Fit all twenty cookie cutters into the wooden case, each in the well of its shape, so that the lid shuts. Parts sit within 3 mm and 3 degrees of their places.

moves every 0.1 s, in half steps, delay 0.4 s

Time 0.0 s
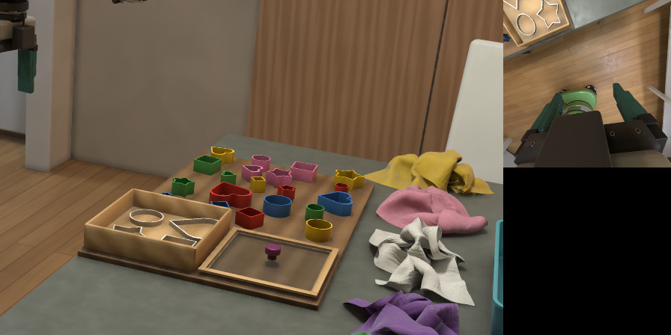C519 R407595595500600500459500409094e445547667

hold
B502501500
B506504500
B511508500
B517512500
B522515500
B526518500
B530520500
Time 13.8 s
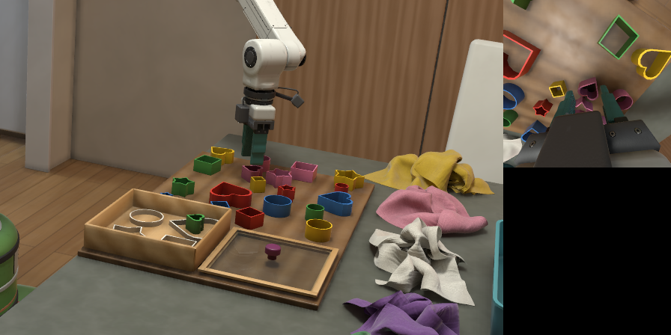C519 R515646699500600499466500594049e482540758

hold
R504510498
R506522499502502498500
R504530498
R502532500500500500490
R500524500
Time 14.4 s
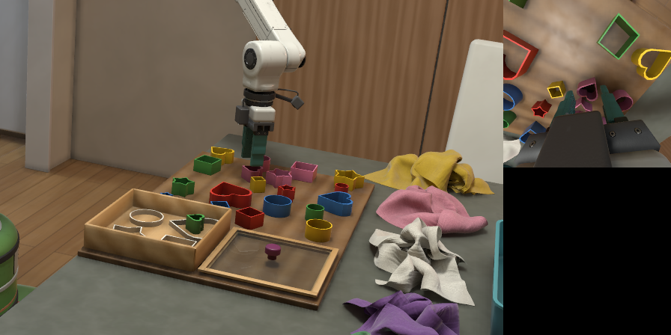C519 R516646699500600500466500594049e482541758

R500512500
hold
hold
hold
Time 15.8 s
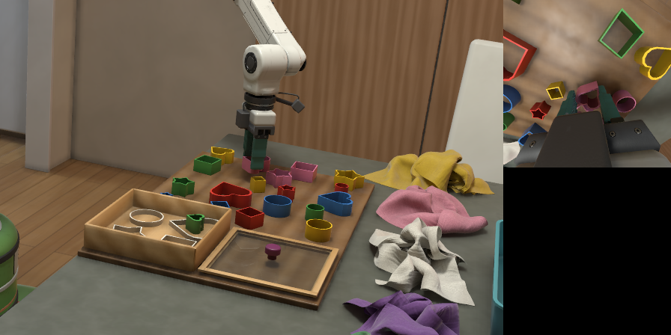C519 R516644698501600500466500594042e482539758

R464500382500496500500
R464500382
R466500383500496500500
R464500382e541524401
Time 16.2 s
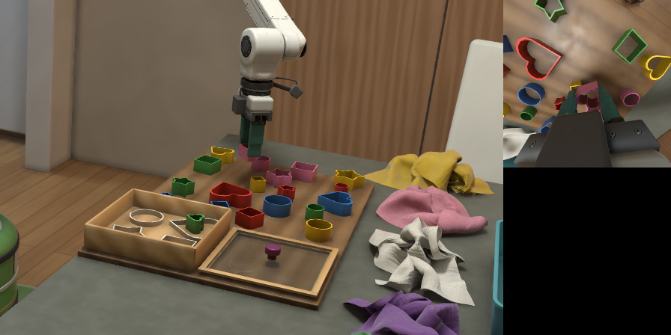C519 R512638683501600500465500594042e489541750

R464500382500498500500e535524397
R464500382500496500500e527526394
R464500384e522522391
R466498385498498500500e514520391
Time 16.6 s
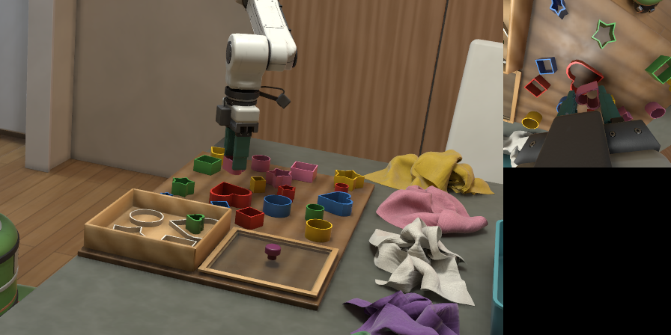C519 R504638657500600500462500593042e498548730

R465500391498496500500e505520394
R469500401e500514404
R478500428
R488502455
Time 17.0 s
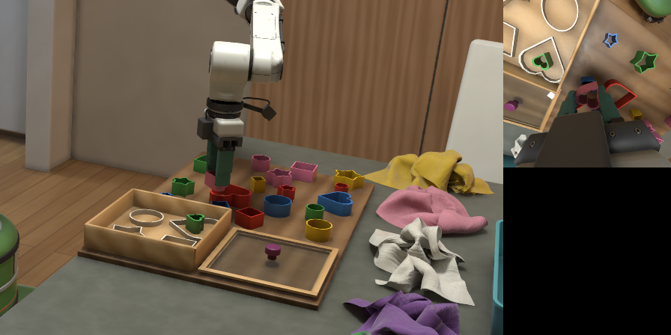C519 R497638632500600501461499592042e503553706

R494506479
R499510494
R500510502500498500500
R500508502
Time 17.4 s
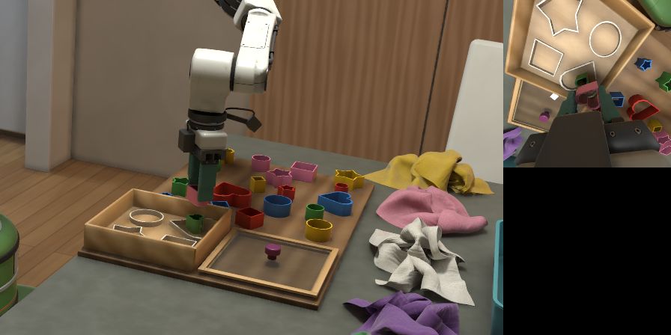C519 R491638613500600500459500591042e503555690

hold
R500502500
hold
hold
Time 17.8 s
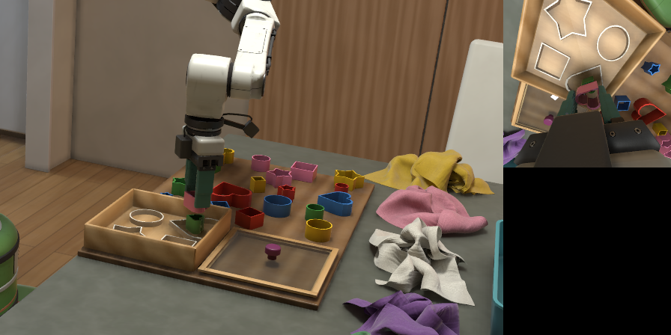C519 R490640612500600500458500591042e502556689

hold
hold
hold
R502506500
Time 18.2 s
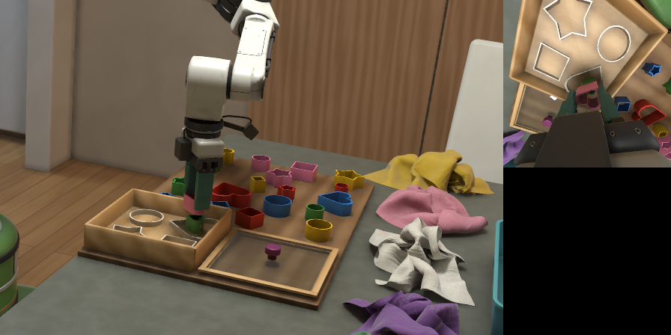C519 R490641611500600500458500591042e502557689

R504516500
R502522500
R500524500
R498530500
R498534500
R498528500
R500518498500500500510
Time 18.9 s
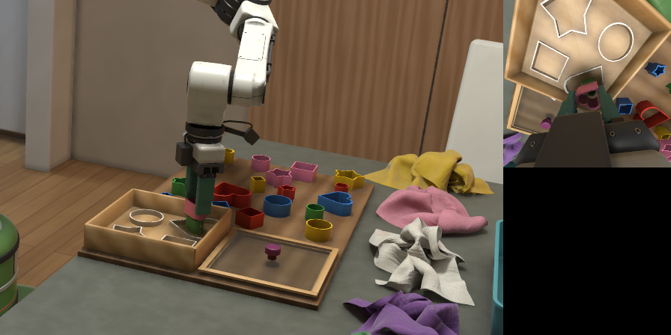C519 R491644612500600500458500591042e501559689

R500508500500500500505
hold
hold
hold
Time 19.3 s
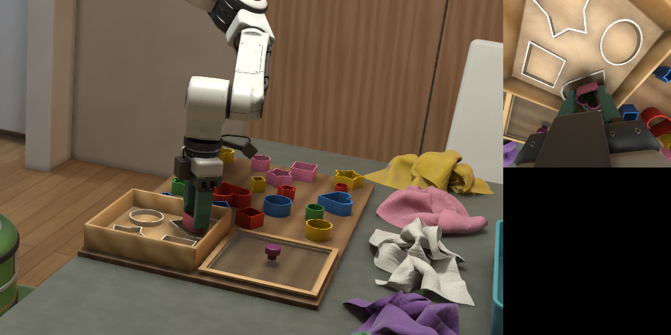C519 R491651612500600500458500591042e499563688

hold
hold
hold
hold
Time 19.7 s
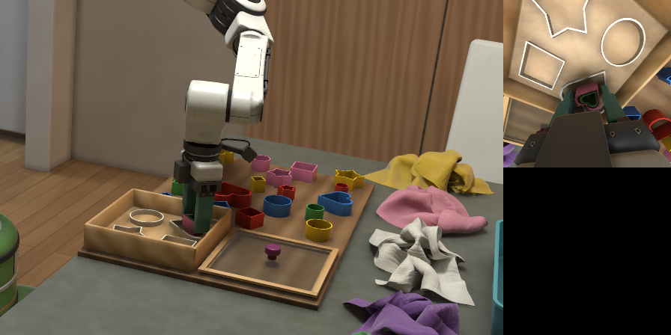C519 R491652612500600500458500591047e499563688

R500482500
R500464500e512476503
R499452506500498500500
R500454520500494500515
R504470551500484500500
R505490581500476500500
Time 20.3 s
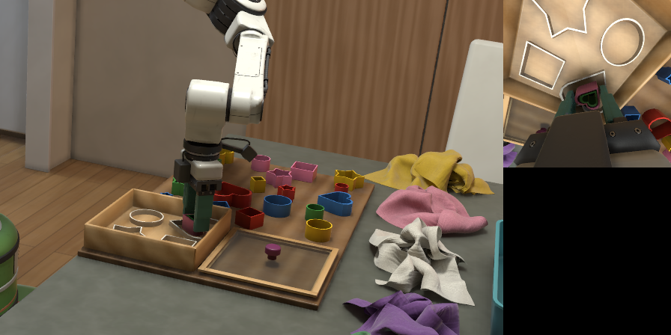C519 R491649612500600500458500591047e501560688

R507498607500468500500e495494608
R507500625500462500500e485492625
R508500633500460500500e472492634
R508500633500458500500e460492633
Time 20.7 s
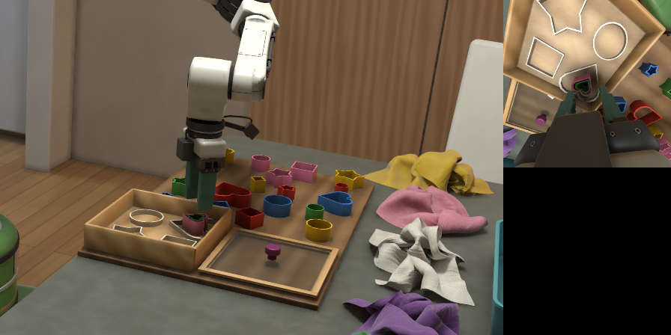C519 R491641619500600500451500587047e502557700

R508500633502458500500e453486626
R508500635502460502500
R508500633500460502500
R508500633500460500500
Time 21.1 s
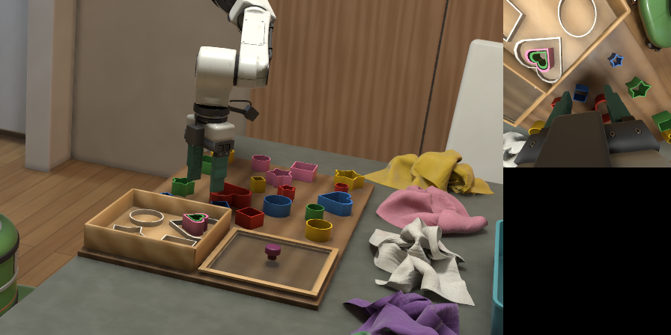C519 R493641646501600499429501570062e496555728

R508500633502460500500
R508500633500460500500
R508498633500460500500
R506500633500460500500e412466571
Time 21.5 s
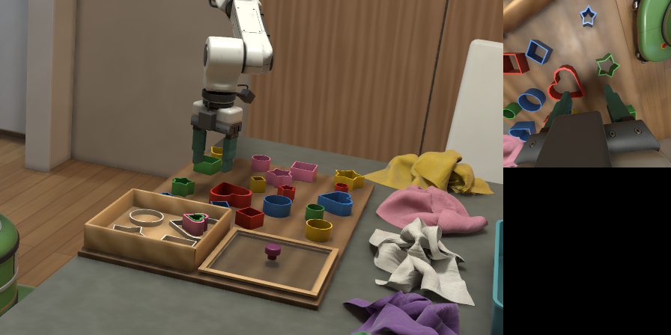C519 R495641675500600499411500545062e481551754

R507506625500462500500
R508510613500466500500
R505514583502476500500
R503516552502484500500
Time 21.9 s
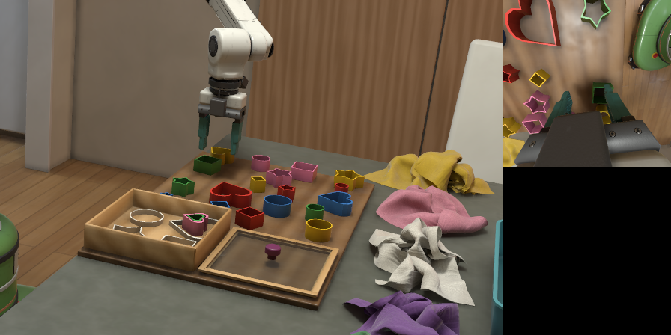C519 R497641704500600500401501516062e462545773

R502516524
R501510506
R500504498
hold
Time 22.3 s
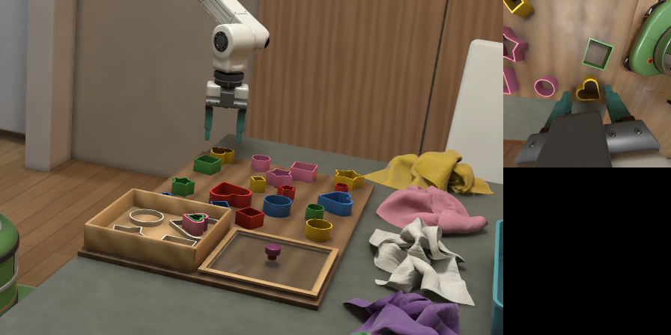C519 R498644725500600500400500494062e450544779

hold
hold
R502512498
R502524498
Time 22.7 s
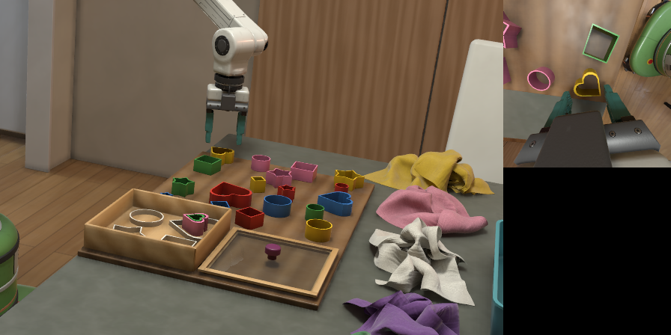C519 R498646727500600500400500492062e449544779

R502532498
R500534502500500502489
R500526500
R500512500
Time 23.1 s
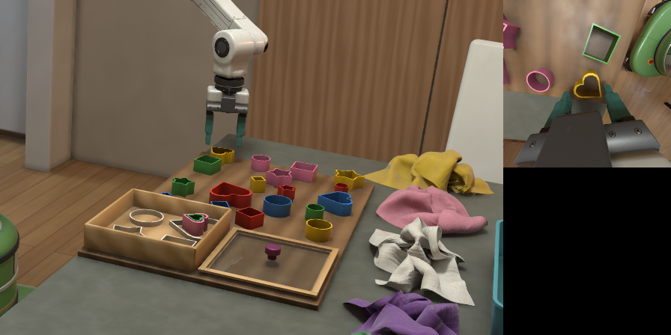C519 R498648727500600500400500492062e450546778

hold
hold
hold
hold
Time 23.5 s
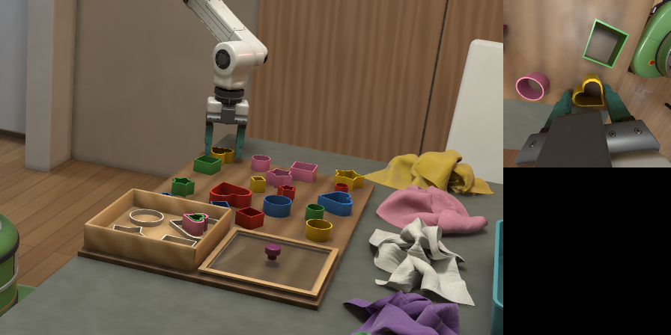C519 R498654727499600500400499492058e451550777

hold
R500482500
R500462500
R498438496
R497428488500498500500
R498442460500494500500
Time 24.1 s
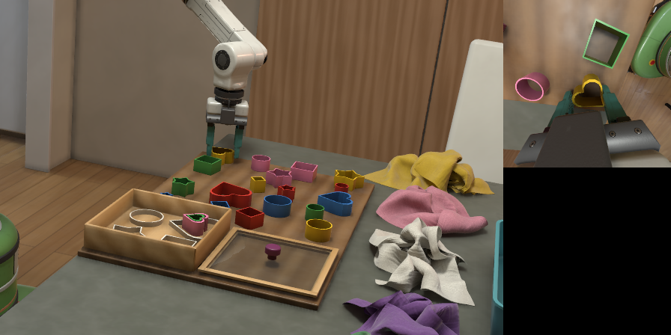C519 R498653727500600500400500492054e450549777

R496468429500490500500e540498483
R493486397500488500500
R493496377500486500500
R492500367500484500500
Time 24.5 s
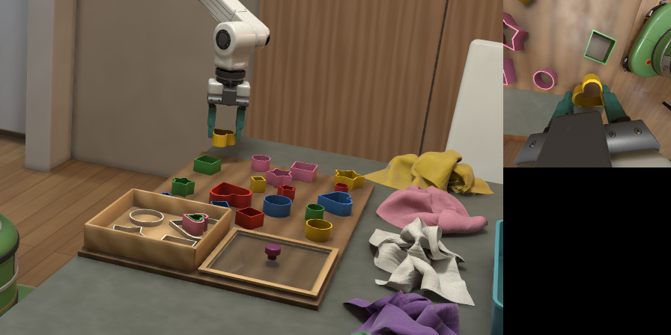C519 R498639723500600500401500490054e451542779

R492500367500482500500
R492498367498482500500
R492500367498482500500
R492500367500482500500e569548398
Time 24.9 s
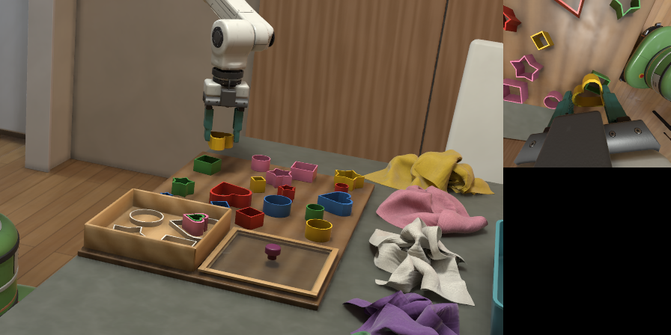C519 R497638698500600500402500479054e466550769

R492500367500482500500e564542389
R492498367500482500500
R492498367500484498500
R492500367498484498500
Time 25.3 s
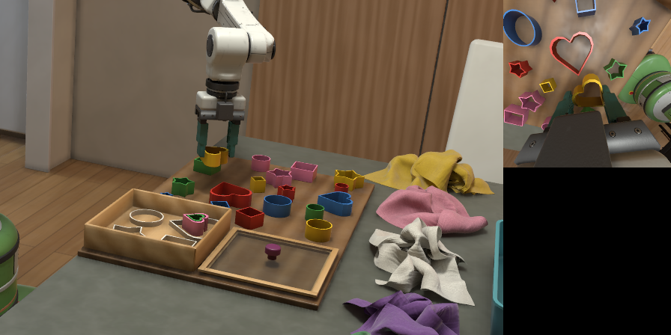C519 R495638669500600500406500466054e481562749

R491500369498482500500
R493500377498484500500e523514380
R494500387500486498500
R495498417498490498500
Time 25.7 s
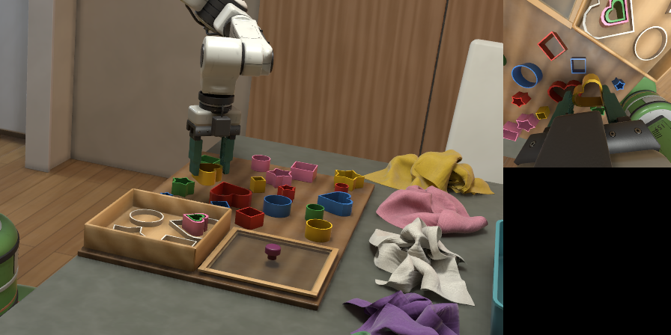C519 R493638640500600500411500455054e491570722

R496500449498494500500
R502506478
R501510492
R502510500
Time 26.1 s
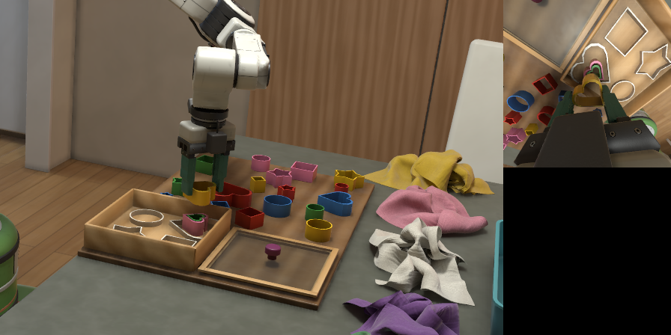C519 R491638617500600500416501445054e494572699

R500506502
R500504502
R500502500
hold
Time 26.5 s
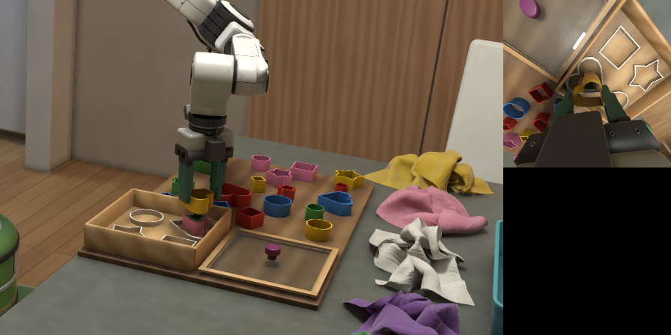C519 R491640614500600500417500444054e494573696

hold
hold
hold
hold
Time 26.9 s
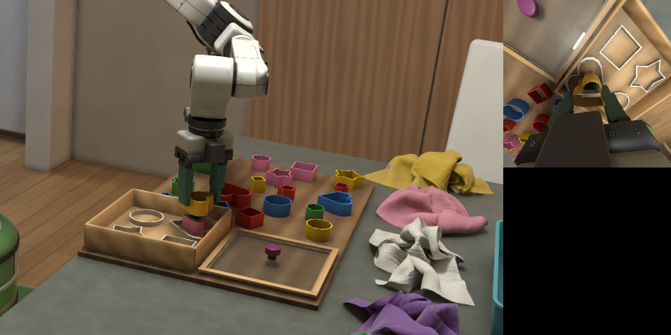C519 R492640614500600500417500444054e493574696

R500508500500498500500
R502516500
R502522500
R500526500
R498532500
R500534502
R500528502
R500518500500498500510
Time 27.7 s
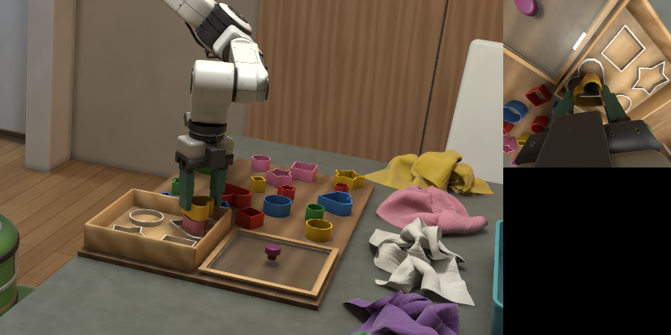C519 R492644614500600500417500444054e492576696

R500508500500498500505
hold
hold
hold
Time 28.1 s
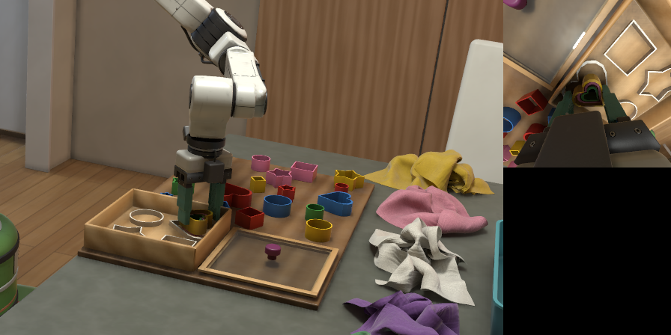C519 R492651614500600500417500444054e490578696

hold
hold
hold
R500480500e510486499
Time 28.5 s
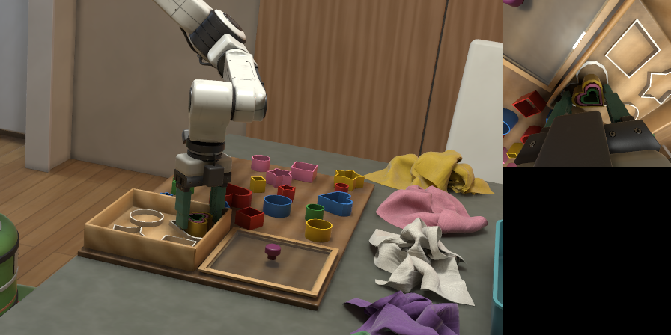C519 R492652614500600500418500443059e490579696

R500462500
R506454505500504498500
R515456511500510500515
R540470528500524500500
R564488546500540500500
R587498562500552500500
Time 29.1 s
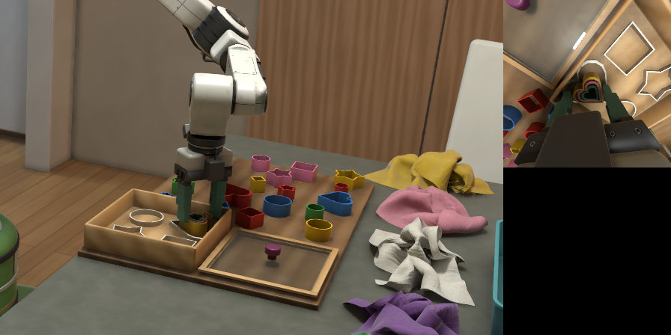C519 R492646614500600500418500443059e492575696

R600500573500560500500e518458552
R606500577502564500500
R608498578502566500500
R606498576500566500500
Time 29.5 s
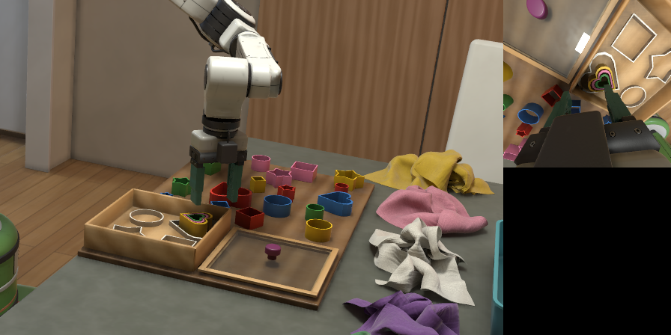C519 R502641621501600500407500463072e496569705

R606498576500566500500
R606500577500566500500e508472519
R606500576500566498500
R600502571500562498500
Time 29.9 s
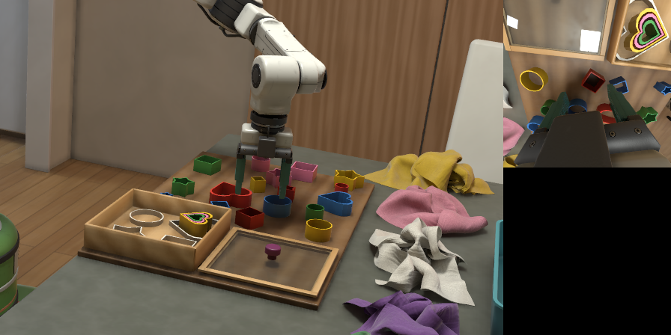C519 R525641638500600500400500510074e498561714

R589508564500556500500
R564516548500542500500
R540518528500528498500
R517516512
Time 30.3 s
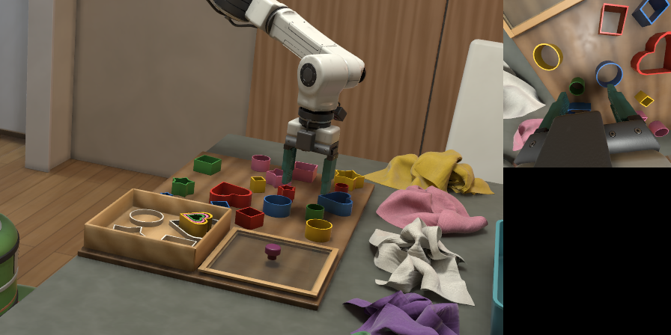C519 R548641654500600500416500555074e500557716

R506510503500504498500
hold
hold
hold
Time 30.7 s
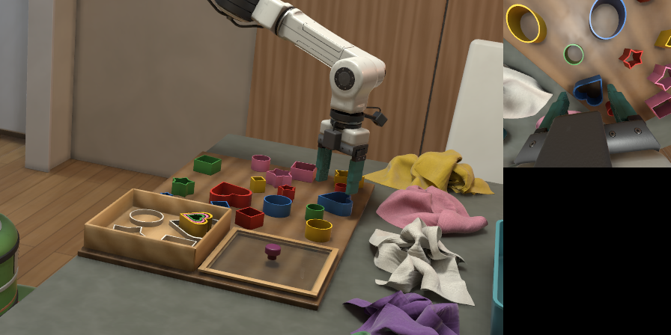C519 R561644663500600500434500576074e500558712

hold
R500512500
R500524500500500502500
R500536500
R500538502500500500489
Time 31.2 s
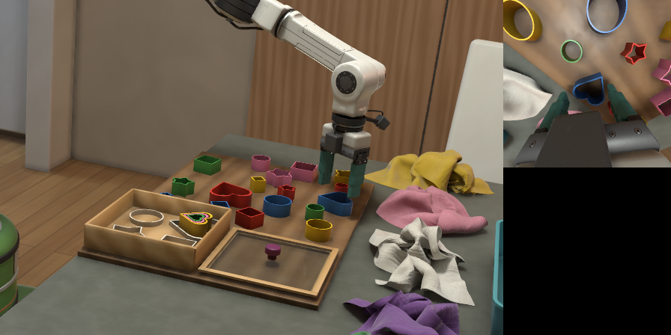C519 R561645663501600500435500576074e500558712

R498528500
R500512500
hold
hold
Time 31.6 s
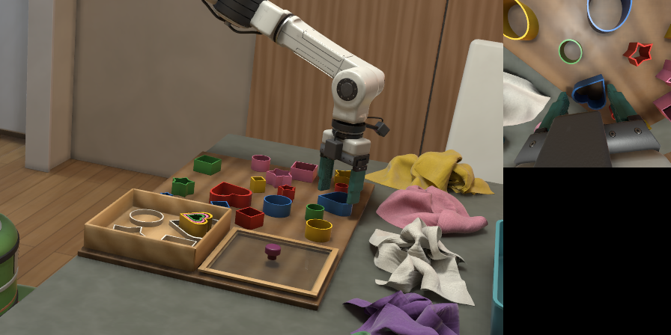C519 R561651664500600500435500576074e499562708

hold
hold
hold
R498482500
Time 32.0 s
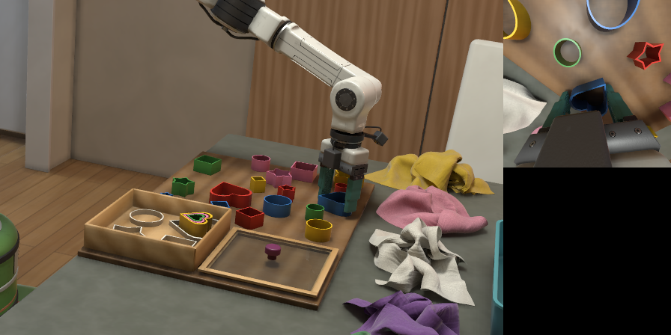C519 R561654664500600500435500576066e499563707

R498462500e508476523
R498438498e512464529
R491426493e509462535
R470440479500502500500e505472533
R447468461500506500500e500486524
R427488443500508500500e499498512
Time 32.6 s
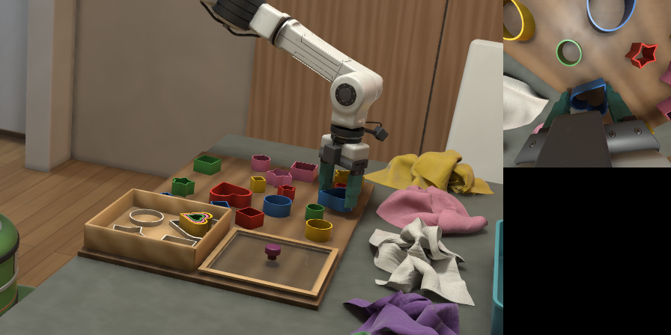C519 R561649664500600500435500576066e500558711

R411496434500510502500e498504502
R406500430500510502500e499506494
R404500427500510500500e501506484
R402500427500510500500e502508476
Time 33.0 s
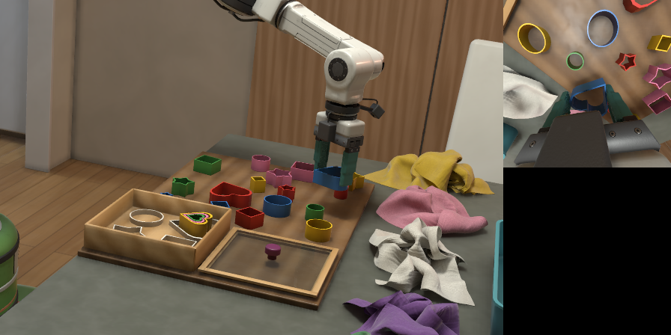C519 R553638657501600500437500578066e501554717

R402498427500510502500e503510468
R404500429500510502500e503510460
R404500427500512500500
R404500427500512500500
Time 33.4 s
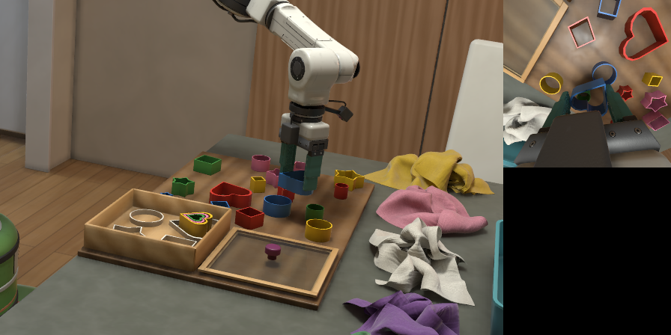C519 R533638642501600500443500582066e501556714

R404500429500510500500
R411498434500510500500
R419498439500508502500e499506440
R440500455500506502500
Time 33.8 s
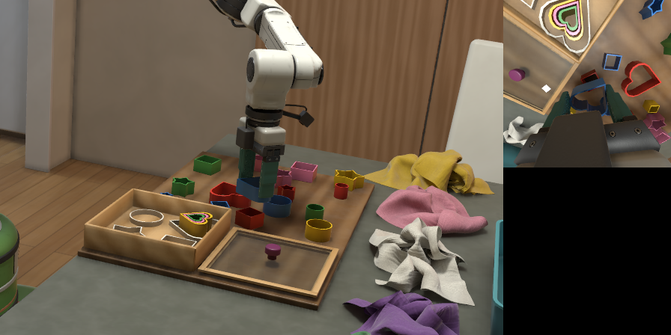C519 R512638626501600500450500587066e501558704

R462502473500504500500
R483506488
R494510495
R500510500
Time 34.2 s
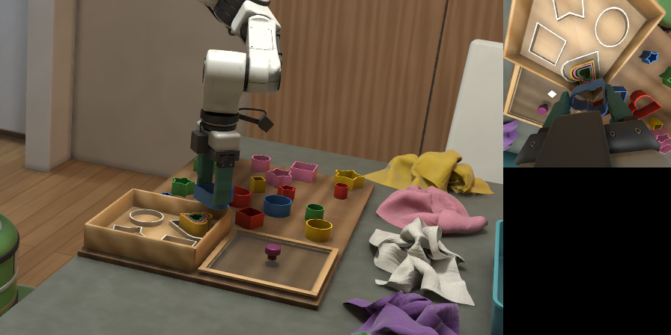C519 R493638612500600500456500590066e501560691

R500508500
hold
R502502500
hold
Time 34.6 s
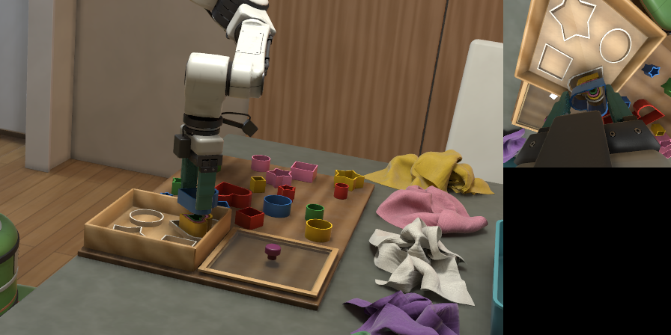C519 R490640610500600500457500590066e500561689

hold
hold
hold
hold
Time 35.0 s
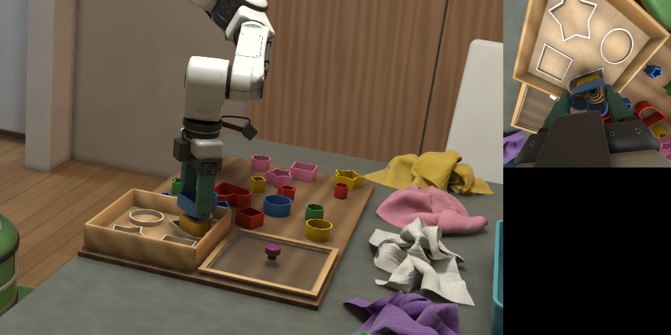C519 R490641610500600500457500590066e500562689

R498506500
R498516502
R500522502
R500524500
R498530498500502500500
R498534500
R500526500
